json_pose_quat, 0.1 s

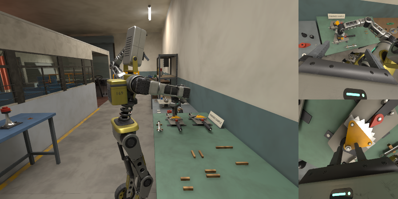R 453 30 61, 0 0 -100, -86 -52 0, 38. L 256 236 572, 37 -61 -70, -77 -62 14, 110. Base. Camera -279 -1025 495, 40 89 -22, 91 -42 -2
{"right": {"position": [0.453, 0.030, 0.061], "rotation": [0.001, 0.871, -0.491, 0.000], "gripper": 0.038}, "left": {"position": [0.256, 0.236, 0.572], "rotation": [0.223, 0.841, -0.375, 0.319], "gripper": 0.110}, "base": [0.000, 0.000, 0.000]}

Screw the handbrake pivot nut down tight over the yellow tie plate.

{"right": {"position": [0.453, 0.030, 0.079], "rotation": [0.001, 0.872, -0.490, 0.000]}}
